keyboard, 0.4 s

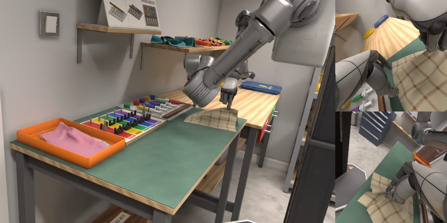R 331 352 1303, -1 100 -1, -45 -2 -89, 0, tips 15 31 134, 20 42 131, 7 49 68, -11 47 60. L 196 359 1376, 0 100 0, -45 0 -89, 39, tips 12 -13 134, 16 -89 136, 7 -47 80, -11 -43 72. Base. Camera 434, 3 29 96, 99 -11 0

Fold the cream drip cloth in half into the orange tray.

L> d15 f10 w8 e2 x1 thumb 0 -1 0 index 0 3 0
